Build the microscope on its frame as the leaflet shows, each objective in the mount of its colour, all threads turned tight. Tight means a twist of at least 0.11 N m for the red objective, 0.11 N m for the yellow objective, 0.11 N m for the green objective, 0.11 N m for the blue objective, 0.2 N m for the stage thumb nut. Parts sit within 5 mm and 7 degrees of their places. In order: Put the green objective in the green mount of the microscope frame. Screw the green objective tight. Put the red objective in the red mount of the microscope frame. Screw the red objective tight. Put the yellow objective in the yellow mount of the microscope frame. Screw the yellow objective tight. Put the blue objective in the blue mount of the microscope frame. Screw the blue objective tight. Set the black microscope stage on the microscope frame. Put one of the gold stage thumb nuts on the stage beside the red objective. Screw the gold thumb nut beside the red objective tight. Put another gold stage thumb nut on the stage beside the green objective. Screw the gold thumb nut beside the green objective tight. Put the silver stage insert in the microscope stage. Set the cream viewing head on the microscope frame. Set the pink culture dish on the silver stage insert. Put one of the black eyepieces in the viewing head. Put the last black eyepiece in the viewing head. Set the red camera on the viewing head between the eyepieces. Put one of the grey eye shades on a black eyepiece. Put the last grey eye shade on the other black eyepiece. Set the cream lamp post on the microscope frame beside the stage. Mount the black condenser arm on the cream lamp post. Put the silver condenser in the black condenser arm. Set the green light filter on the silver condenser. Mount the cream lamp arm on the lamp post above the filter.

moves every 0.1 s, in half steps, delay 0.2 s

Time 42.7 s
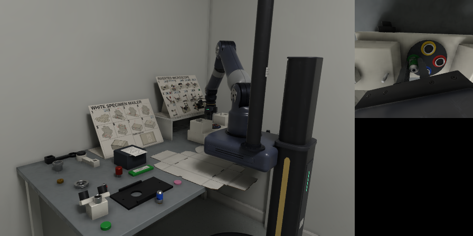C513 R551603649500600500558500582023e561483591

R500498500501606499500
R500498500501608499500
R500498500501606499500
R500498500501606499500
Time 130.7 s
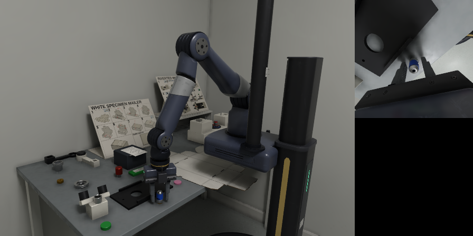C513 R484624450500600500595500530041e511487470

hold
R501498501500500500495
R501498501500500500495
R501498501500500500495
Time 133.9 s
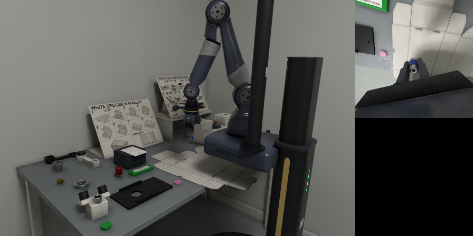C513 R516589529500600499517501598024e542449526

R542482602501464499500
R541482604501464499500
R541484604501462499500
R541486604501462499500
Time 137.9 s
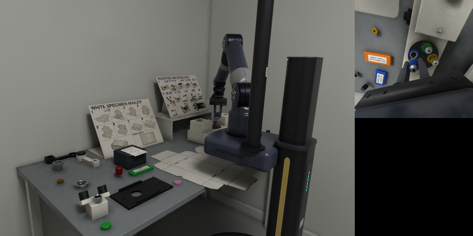C513 R564590650500600500402500521024e569476587

R501540499
R500528497
R499516499
R499512499
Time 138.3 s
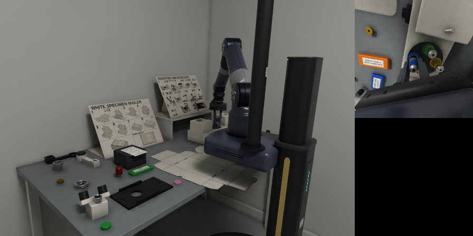C513 R564600650500600500402500521024e569481591

R501512499
hold
hold
R500504497500546500500
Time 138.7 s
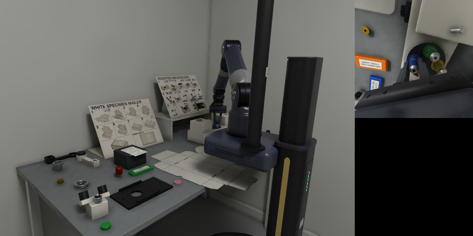C513 R564602650500600500402500521024e569482591

R500504497500592500500
R500504497500610500500
R501504499500610500500
R501504499500612500500
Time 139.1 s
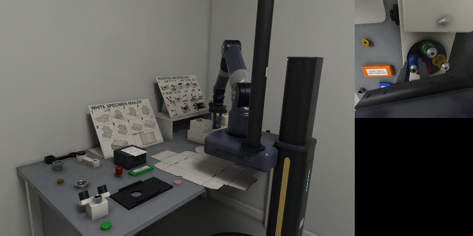C513 R564602650500600500420500560024e569482591

R501504499500612500500
R501504499500612500500
R501504499500612500500
R501504499500612500500
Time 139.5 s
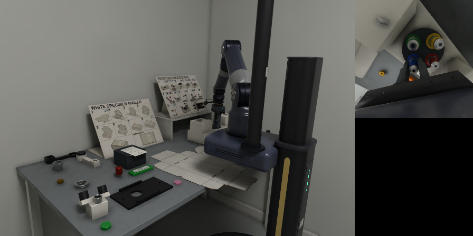C513 R564602650500600500489500599024e569482591

R501504499500612500500
R501504499500610500500
R501504499501612499500
R501504499501614499500
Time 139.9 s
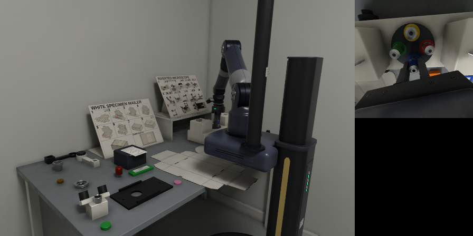C513 R564602650500600500566500575024e569482591

R500504497500612500500
R500504497500612500500
R500504497500612500500
R500504497500612500500
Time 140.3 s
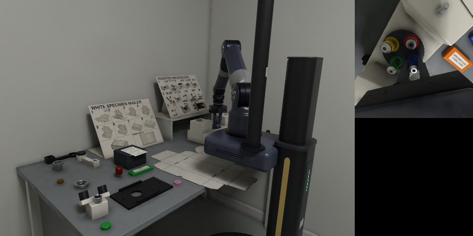C513 R564602650500600500600500503024e569482591

R500504497500612500500
R500504497500614500500
R500504497500610500500
R500504497500610500500
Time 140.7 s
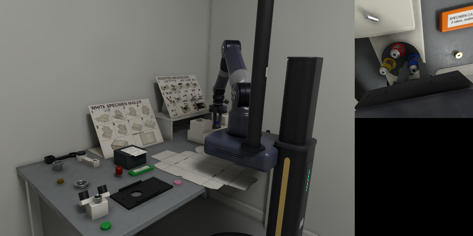C513 R564602650500600500569500428024e569482592

R500504497500612500500
R500504497500612500500
R500504497501610499500
R500504497501612499500
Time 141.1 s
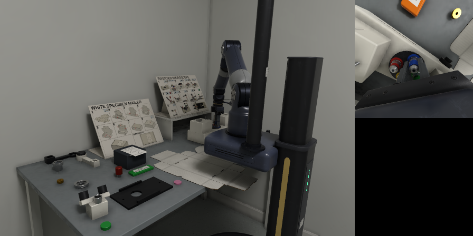C513 R564602650500600500494500400024e569482592

R500504497500612500500
R500504497500610500500
R500504497500604500500
R500504497500568500500
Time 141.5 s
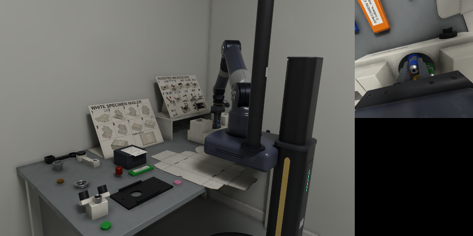C513 R564602650500600500423500436024e569482592

hold
hold
hold
R500504497500502500510
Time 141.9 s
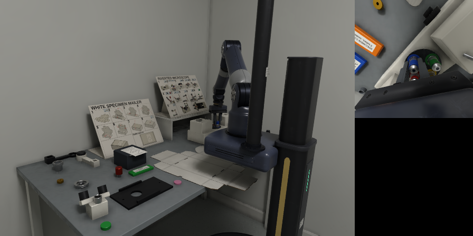C513 R564602650500600500404500471024e569482592

R500504497500502500508
hold
hold
R500498500500474500500
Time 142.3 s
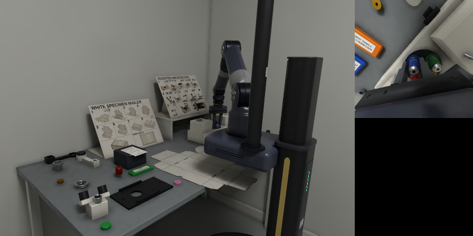C513 R564603650500600500404500472032e569483592

R500498500500430500500
R500498497500400500500
R500498497500392500500
R501498499500390500500
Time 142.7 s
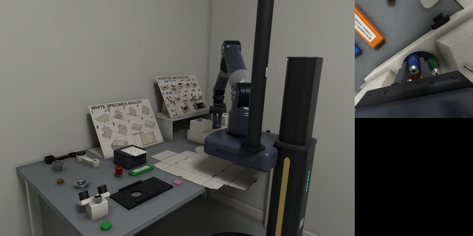C513 R564603650500600500426500433032e569483592

R501498499500388500500
R501498499500388500500
R500498497500388500500
R500500497499390501500
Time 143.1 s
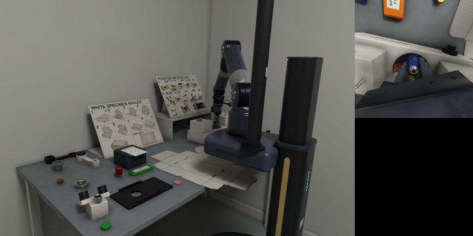C513 R564603650500600500499500400032e569482592

R500500500499388501500
R500498500500388500500
R501498499500388500500
R500498497500390500500
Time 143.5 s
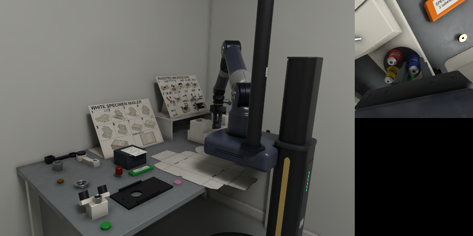C513 R564603650500600500573500432032e569482592

R501498499500388500500
R500498500500388500500
R500498500500390500500
R500498497500388500500
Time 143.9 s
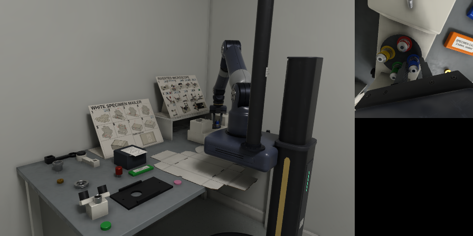C513 R564603650500600500600500507032e569482592

R500498497500390500500
R500498497500390500500
R500500500500388500500
R500498500500388500500
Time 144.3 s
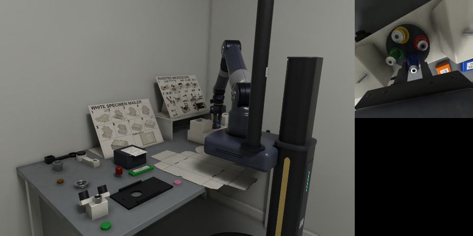C513 R564603650500600500561500579032e569482591

R500498497500390500500
R500498497500416500500
R501500499500458500500
hold
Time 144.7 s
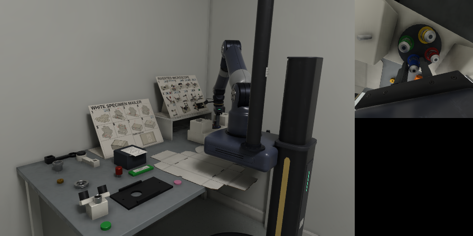C513 R564603650500600500490500600032e569482591

hold
R499498499501502499495
hold
R500498497500500500495
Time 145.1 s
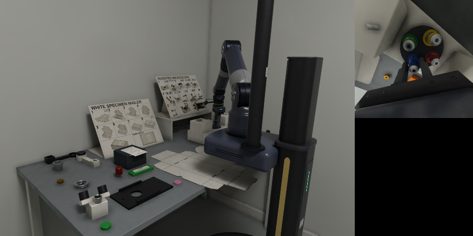C513 R564603650500600500485500599027e569482591

R501498499
R501498499500500500495
hold
R501498499500524500495
R501498499500570500500
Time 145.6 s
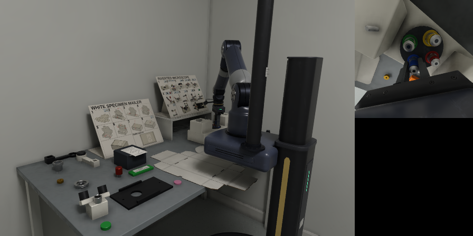C513 R564603650500600500485500599024e569482591

R501498499500600500500
R501498499500608500500
R500498497500610500500
R500498497500610500500
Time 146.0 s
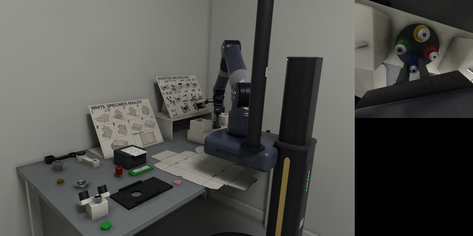C513 R564603650500600500538500592024e569482592

R500498497500610500500
R500498497500612500500
R500498497500612500500
R500498497500610500500
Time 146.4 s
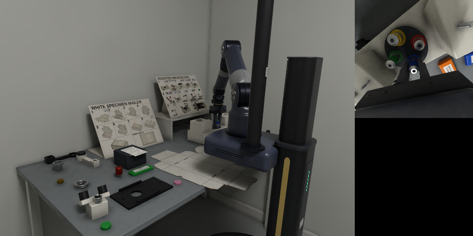C513 R564603650500600500594500534024e569482592

R500498497500610500500
R500498497501612499500
R500498497501612499500
R500498497500610500500
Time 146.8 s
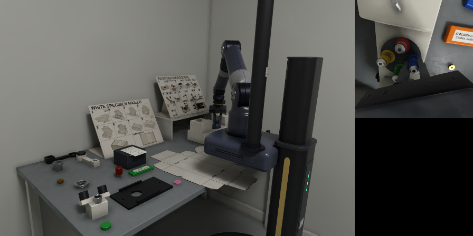C513 R564603650500600500588500453024e569482592

R500498497500610500500
R500498497500612500500
R500498497501612501500
R500498497501612501500
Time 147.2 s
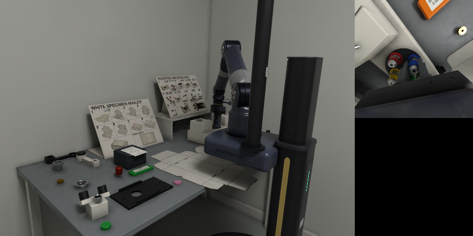C513 R564603650500600500525500403024e569482592

R500498497500612500500
R500498497500610500500
R500498497500612500500
R500498497500612500500
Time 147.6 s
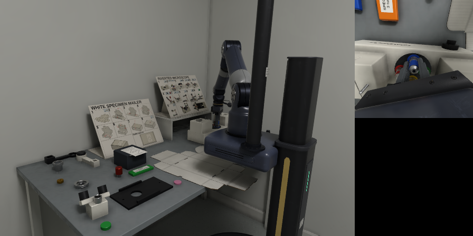C513 R564603650500600500446500416024e569482592

R500498497500588500500
R500498497500544500500
hold
hold
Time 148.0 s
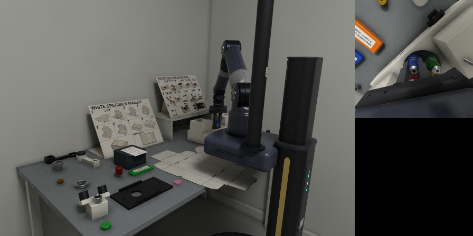C513 R564603650499600500405499470024e569482592

R501498499500500500510
R501498499500500500508
hold
hold
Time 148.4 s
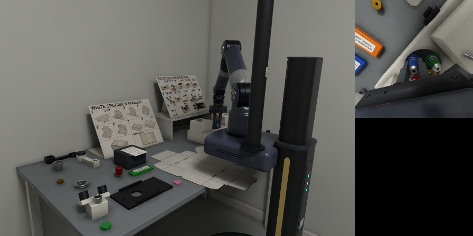C513 R564603650499600500404499472030e569482592

R499498499501492499500
R499498499501454499500
R499500499500412500500
R501500499499392501500
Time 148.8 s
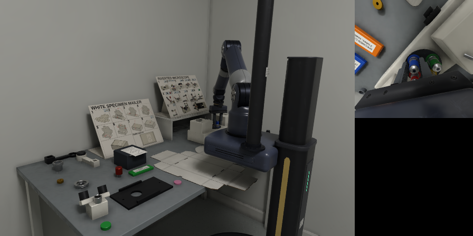C513 R564603650500600500406500466032e569482591

R501498499500388500500
R501498499500390500500
R499498499500388500500
R500500497500388500500
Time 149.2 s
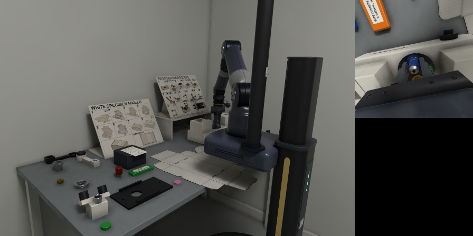C513 R564603650500600500458500409032e569482592

R501498499500388500500
R501498499500390500500
R500498500500388500500
R499498499500388500500
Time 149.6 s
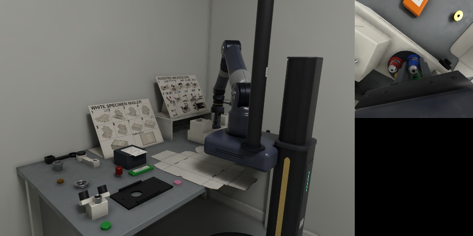C513 R564603650500600500539500408032e569482592

R500500497500388500500
R500500497500390500500
R501498499500390500500
R500498500499390499500
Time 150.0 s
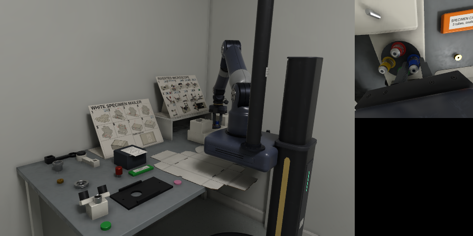C513 R564603650500600500594500467032e569482592

R500498500500390500500
R500500497500388500500
R501498499500388500500
R499498499500388500500
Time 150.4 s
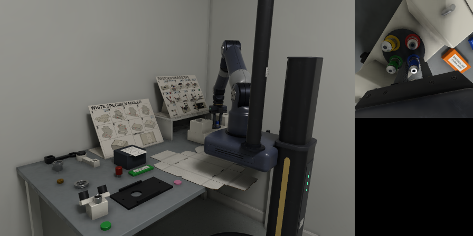C513 R564603650500600500588500547032e569482592

R500498497500390500500
R501498499500390500500
R501500499500398500500
R501500499500436500500
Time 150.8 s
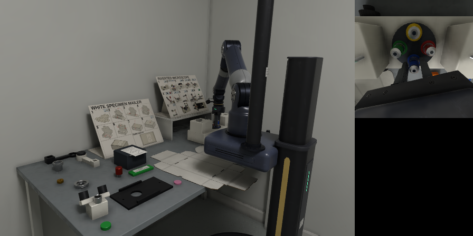C513 R564603650500600500524500597032e569482591

R499498499500476500500
hold
R499498499500500500495
R501500499
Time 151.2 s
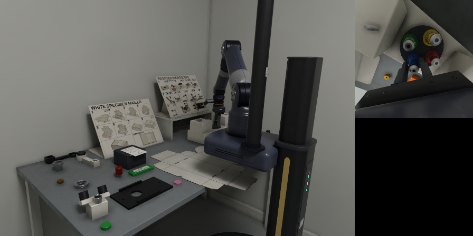C513 R564603650500600500485500599032e569482592

hold
R501498499501500499495
hold
R500498497500500500495
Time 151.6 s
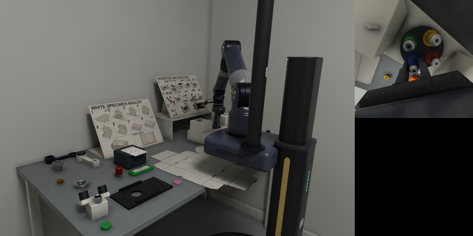C513 R564603650500600500485500599024e569482592

hold
R500498497500500500495
R500498497500508500500
R500498497500546500504
R500498497500588500500
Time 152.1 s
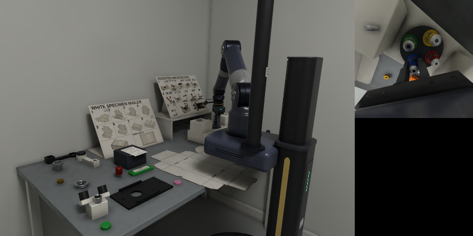C513 R564603650500600500486500599024e569482592

R500498497500608500500
R500498497501610501500
R500498497501612501500
R500498497500614500500
